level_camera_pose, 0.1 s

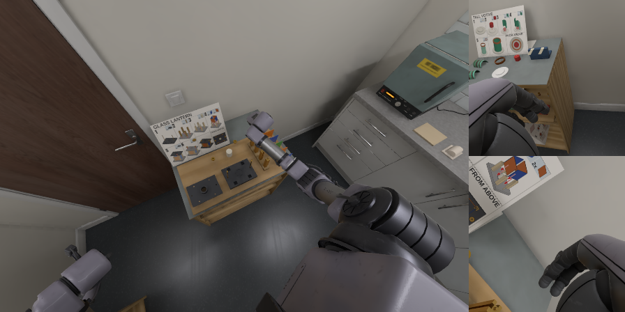R 121 722 565, 30 94 16, -50 1 87, 47, tips 15 16 125, 23 78 126, 5 77 125, -11 40 67, -27 38 60. L -479 662 -106, -25 94 23, 53 -7 84, 96, tips 15 12 123, 26 -105 124, 5 -106 125, -16 -106 122, -40 -102 103. Base. Camera 1822, 0 88 47, 100 0 0
R530680391530594516450501587047t500500500i500500500m500500500r500500500l500500500 L380666224475594523553493584096t500500500i500500500m500500500r500500500l500500500 B500500500

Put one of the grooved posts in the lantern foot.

R531686397537591518455500589037t500506500i500496500m500496500
